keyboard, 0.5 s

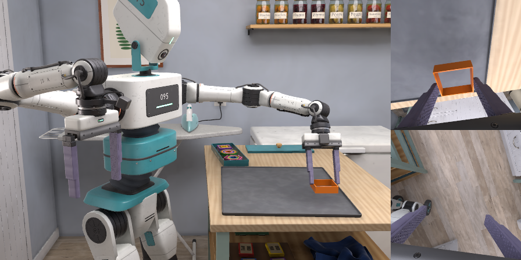R -234 322 931, 0 100 0, -50 0 -87, 128. L 443 475 1376, -1 89 -45, 100 -1 -3, 76. Base. Camera 1418, 0 21 98, 100 1 0

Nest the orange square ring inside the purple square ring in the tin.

L> a51 r9 w123 q1 x4
